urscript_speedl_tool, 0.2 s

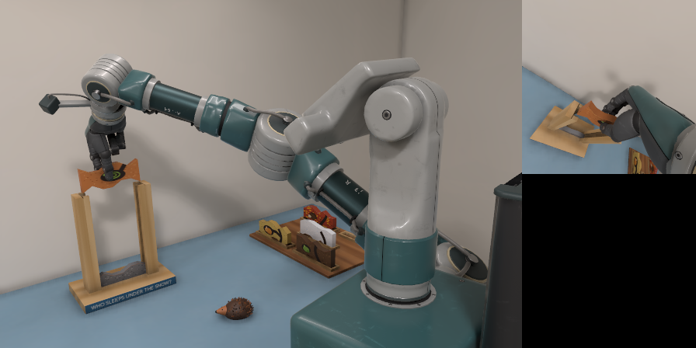R -324 251 935, 7 99 7, -53 -3 85, 10, tips 15 32 125, 25 55 127, 6 57 125, -10 43 56, -22 42 51. Base. Camera 516, -1 27 96, 100 3 0

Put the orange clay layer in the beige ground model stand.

speedl(in_tool([0.000, -0.001, 0.028, 0.01, 0.01, 0.01]), a=5)
rq_move(255)
set_thumb([0.000, 0.000, 0.000])
set_index([0.000, 0.000, 0.000])
set_middle([0.000, 0.000, 0.000])
set_ring([0.000, 0.000, 0.000])
set_little([0.000, 0.000, 0.000])
set_base([0.000, 0.000, 0.00])
